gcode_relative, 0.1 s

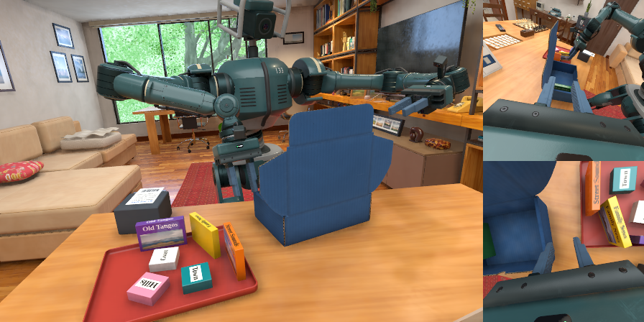R 445 -188 114, 34 5 -94, 15 -99 0, 38. L 469 247 266, 7 -95 -30, -100 -7 1, 32. Base. Camera 1052 -361 377, -92 26 -29, 29 95 -7

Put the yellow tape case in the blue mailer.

T1 G91 G1 X5.6 Y-26.1 Z0.3 A0.2 B-2.0 C1.9 S40.8
